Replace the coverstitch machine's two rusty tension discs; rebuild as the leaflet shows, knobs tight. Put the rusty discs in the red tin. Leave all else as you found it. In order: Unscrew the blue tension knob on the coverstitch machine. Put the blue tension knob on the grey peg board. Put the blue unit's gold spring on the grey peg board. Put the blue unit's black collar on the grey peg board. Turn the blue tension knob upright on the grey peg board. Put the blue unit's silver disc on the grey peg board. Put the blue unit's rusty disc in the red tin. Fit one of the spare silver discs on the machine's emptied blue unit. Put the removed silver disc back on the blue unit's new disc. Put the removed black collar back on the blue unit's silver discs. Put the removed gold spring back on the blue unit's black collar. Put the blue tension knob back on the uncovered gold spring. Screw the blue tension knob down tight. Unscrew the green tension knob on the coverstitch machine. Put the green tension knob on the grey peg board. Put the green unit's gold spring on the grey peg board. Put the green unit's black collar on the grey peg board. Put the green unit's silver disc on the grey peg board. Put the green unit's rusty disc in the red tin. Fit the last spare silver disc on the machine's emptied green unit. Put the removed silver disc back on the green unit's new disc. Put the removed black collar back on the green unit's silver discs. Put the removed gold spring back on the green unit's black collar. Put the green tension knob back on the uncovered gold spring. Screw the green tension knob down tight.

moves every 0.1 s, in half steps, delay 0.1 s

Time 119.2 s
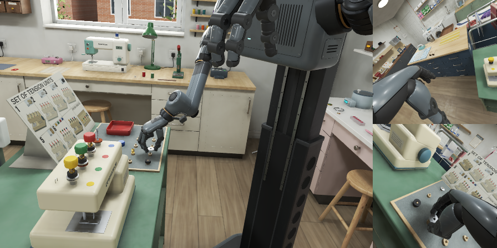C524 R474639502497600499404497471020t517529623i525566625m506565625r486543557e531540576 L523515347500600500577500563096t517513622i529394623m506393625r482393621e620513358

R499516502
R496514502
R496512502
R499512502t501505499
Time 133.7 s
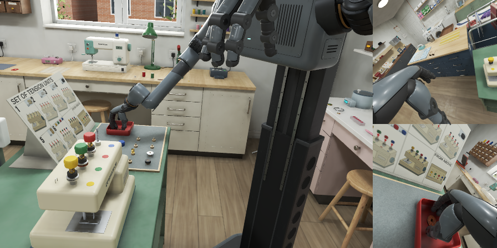C524 R430642553498600502414497551036t517520624i526573625m506573625r487540563e519543570 L523515347500600500577500563096t517513622i529394623m506393625r482393621e620513358

Rr500500503
hold
Rr500500501
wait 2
R500484500
R500466500
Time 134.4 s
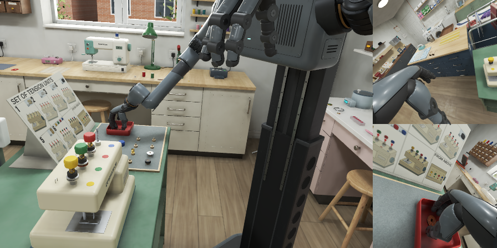C524 R430642553498600502414497551036t517520624i526573624m506573625r487540566e520542571 L523515347500600500577500563096t517513622i529394623m506393625r482393621e620513358

R500444500e501460530
R500434493500496500500t500501500m500499500e499452533
R499448470500484500500i500499500e496462524
R500474444500472500500e490478510
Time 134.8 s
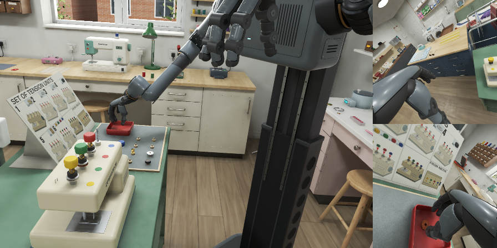C524 R430630552497600502413497549035t517521624i526573624m506572625r487540567e519534576 L523515348500600500577500563096t517513622i529394623m506393625r482393621e620513358

R498490433500464500500
R498498430498462499500
R499500431498462499500
R499500431500462500500
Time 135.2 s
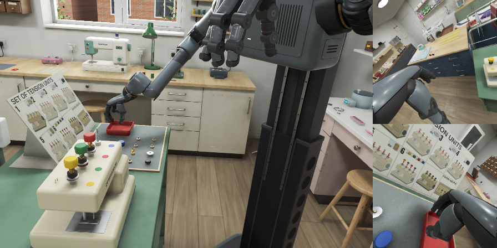C524 R429628538498600501403497524034t517521624i526572624m506572625r487540567e516533576 L523515347500600500577500563096t517513622i529394623m506393625r482393621e620513358

R499500431500464500500
R498498430500464500500
R499498431500464500500
R498500433497462500500
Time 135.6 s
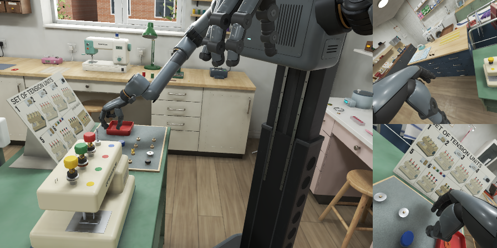C524 R429628523497600500400497497034t517521624i526572624m506572625r487540567e512533574 L523515347500600500577500563096t517513622i529394623m506393625r482393621e620513358

R497510437497466500500
R500518444500470500500
R501528464500480500500
R500530483500490500500
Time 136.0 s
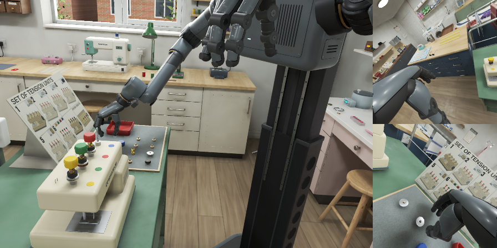C524 R429631510497600499404497473034t517521624i526572624m506572625r487540567e508536569 L523515347500600500577500563096t517513622i529394623m506393625r482393621e620513358

R502520494
hold
hold
hold
